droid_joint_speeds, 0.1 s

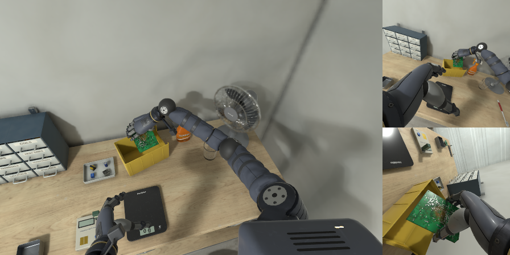R joints 51 42 -25 69 -111 69 111, 689 -385 207, 40 -22 -89, 46 89 -1, 96, tips 16 -10 124, 21 101 126, 4 102 126, -13 102 121, -28 98 106. L joints 75 39 -61 129 66 -61 92, 426 -40 386, -19 -72 -67, -97 25 0, 96, tips 15 12 123, 21 -106 124, 3 -106 126, -12 -107 121, -28 -103 103. Torso joints 824. Camera 193 93 1006, 29 -59 -75, -87 -48 4

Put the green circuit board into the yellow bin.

[0.09, -0.11, -0.02, -0.23, -0.02, -0.11, -0.14, 0.15, 0.000, 0.000, 0.000, 0.000, 0.000, 0.000, 0.000, 0.000, 0.000, 0.000, 0.000, 0.000, 0.000, 0.000, 0.000, 0.00, 0.00, 0.00, -0.01, 0.00, 0.00, -0.01, 0.00, 0.000, 0.000, 0.000, 0.000, 0.000, 0.000, 0.000, 0.000, 0.000, 0.000, 0.000, 0.000, 0.000, 0.000, 0.000, 0.000]
